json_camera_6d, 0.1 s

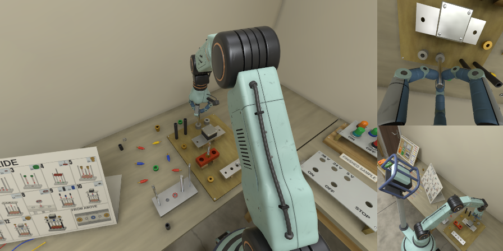R 48 -60 852, 1 67 74, -96 20 -17, 7, tips 0 -12 132, 10 6 132, -9 5 132. Base. Camera 696, 0 -67 -74
{"arm": {"position": [0.048, -0.060, 0.852], "rotation": [0.263, 0.712, -0.651, -0.965, 0.199, -0.173], "gripper": 0.007, "thumb": [0.000, -0.012, 0.132], "index": [0.010, 0.006, 0.132], "middle": [-0.009, 0.005, 0.132]}, "base": [0.000, 0.000, 0.000]}

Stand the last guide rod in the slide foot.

{"arm": {"position": [0.048, -0.070, 0.840], "rotation": [0.263, 0.713, -0.650, -0.965, 0.199, -0.173], "gripper": 0.000, "thumb": [0.000, -0.006, 0.129], "index": [0.001, 0.001, 0.126], "middle": [-0.003, 0.001, 0.127]}, "base": [0.000, 0.000, 0.000]}
